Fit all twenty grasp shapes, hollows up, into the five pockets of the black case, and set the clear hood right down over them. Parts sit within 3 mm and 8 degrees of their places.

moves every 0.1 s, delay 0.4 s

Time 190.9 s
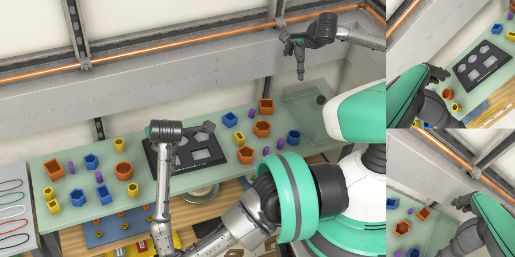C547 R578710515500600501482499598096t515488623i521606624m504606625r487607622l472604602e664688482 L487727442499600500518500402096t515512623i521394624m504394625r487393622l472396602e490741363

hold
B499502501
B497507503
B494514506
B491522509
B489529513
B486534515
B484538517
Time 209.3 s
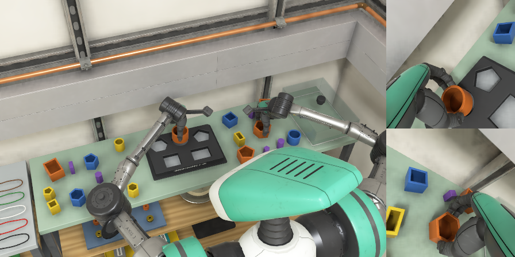C547 R563781519500600501488499599049t515513624i524578625m506578625r490542556l478541551e641738453 L494772505500600500498500400048t515487624i524425625m505424625r490457556l478458550e448741409

L499509501
L500509501e500500500
L501510500
L500509499
L500506499
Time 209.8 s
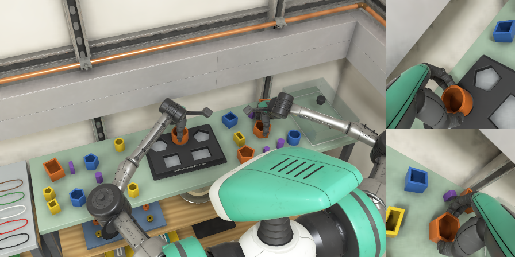C547 R563781519500600501488499599049t515513624i524578625m506578625r490542556l478541551e641738453 L493774505500600499498499400048t515487624i524425625m505424625r490457556l478458550e449742409

hold
hold
hold
hold
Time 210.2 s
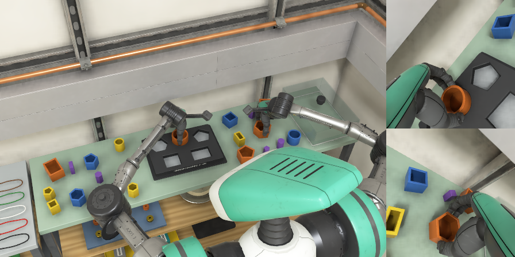C547 R563781519500600501488499599049t515513624i524578625m506578625r490542556l478541551e641738453 L493778505500600499498499400048t515487624i524424625m505424625r490457556l478458550e448743409

hold
L500499499
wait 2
Rt502524496i499488498m499488497r500501500l500501500 L500499499t502482498i499509499m500509498
Rt503533492i499484497m499484496 L500498499t500501500i500501500m500501500
Rt503534492i499483497 Li500499500m500499500
R500498499t503535491m500483495 L500497499t500501500i500499500m500499500
R496492499 L500490499t500501500i500498500m500498500
R491484499i498483497 L498484498t500502500i500498500m500498500
R481476496501499500500 L485487493500497500500t500507500i500491500m500491500r500501504l500501503
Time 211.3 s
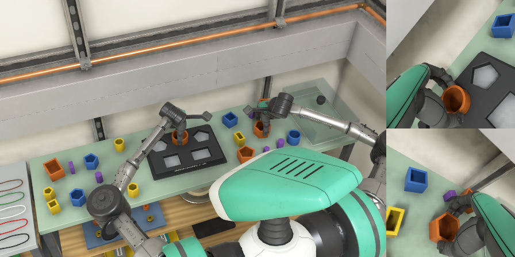C547 R563781519500600501488499599048t516514624i524577625m506577625r490543556l478542551e641738453 L493778505500600499498499400051t515488625i524423626m505423625r490457556l478458550e448743409

R472473491500498500500 L470495487500493500500t500510500i500487500m501487500
R459474485500497500500 L456499482500491500500i500488500r500502507l501502506
R451479482500497500500 L450500479500491500500t500504500l500501503e474499471
R447485480500497500500 L447500478500491500500r500500504l501502504
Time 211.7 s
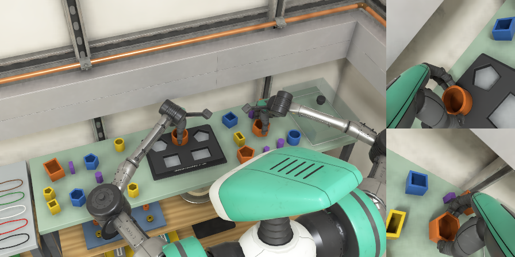C547 R561777518500600501488499599048t516514624i524577625m506577625r490543556l478542551e639737454 L493774504500600499498499400055t515490625i524421626m505420625r490457556l478458550e447741408

R446489481500497500500 L448499478500491500500r500500502l501501503
R445492482500497500500 L448499479500491500500r500500502
R444494483500497500500 L447498479500491500500l500500502
R443495483500497500500 L447499479500491501500r500500502e485497471
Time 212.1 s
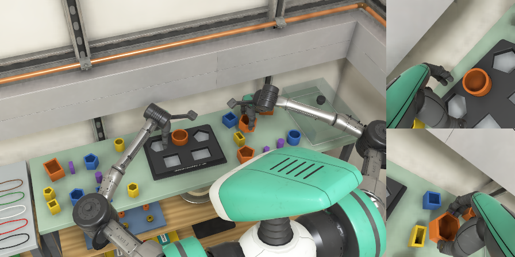C547 R544767513500600501484499599048t516514624i524577625m506577625r490543556l478542551e626734461 L475774497500600499511499401077t515499625i524408626m506408625r490459563l478460556e437741397

R443497483500496500500 L447500479500491501500r500501501e487496473
R443498484 L447499480500490500500e489496475
R443500486500497501500 L447500481500490500500e491498477
R443501487501497501500 L447500482500491500500e493498479
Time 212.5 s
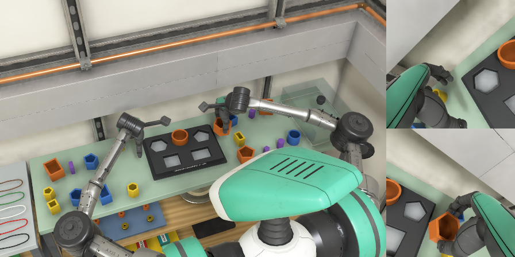C547 R521764505500600500480500598048t516514624i524577625m506577625r490543556l478542551e606732465 L453773489500600500523500403077t515499625i524408626m506408625r490459565l479461559e430742385

R443504488501496501500 L447500483500491500500
R444510491 L446500484500491500500
R449516497500497501500 L445500485500491501500
R465519506500497501500 L445501488500491501500
